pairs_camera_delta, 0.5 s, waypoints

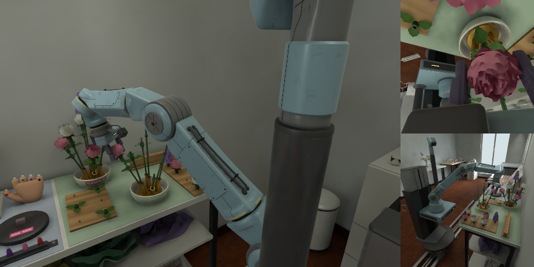R -301 79 843, 27 90 34, 23 -41 88, 51. Base. Camera 534, 0 -94 -35

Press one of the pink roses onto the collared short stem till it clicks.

position x=+5 y=+7 z=+3 grip=-10 | base forward=+0 left=+0 turn_left=+0.0
